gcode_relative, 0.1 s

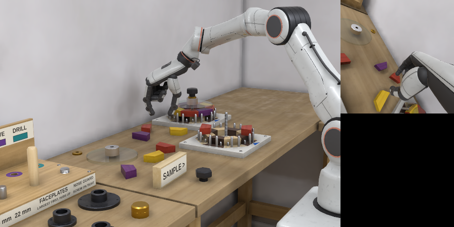R 777 -242 89, 11 -13 -98, 89 45 4, 26, tips 21 34 177, 22 100 178, 9 62 105, -14 57 94, -31 55 84. Base. Camera -227 1308 503, 52 -83 -22, -85 -53 -1

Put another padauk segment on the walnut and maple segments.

G91 G1 X17.4 Y-2.1 Z-7.3 A0.4 B-0.1 C0.3 S26.6
